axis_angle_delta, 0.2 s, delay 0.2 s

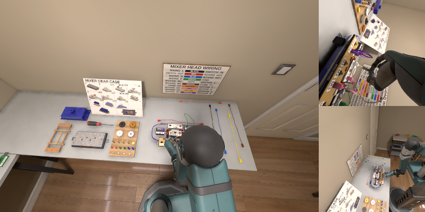R 79 468 174, 54 69 -48, -74 66 11, 0, tips 18 43 107, 20 56 108, 6 44 64. Base. Head 82 58. Camera -50 241 930, 7 52 -85, 99 -14 0

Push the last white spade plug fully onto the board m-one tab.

position: -0.3 0.4 1.1; rotation: -0.33 0.94 0.00 1.1; thumb: 0.1 1.3 -0.9; index: 0.1 -1.2 -0.8; middle: 0.0 0.1 -0.1
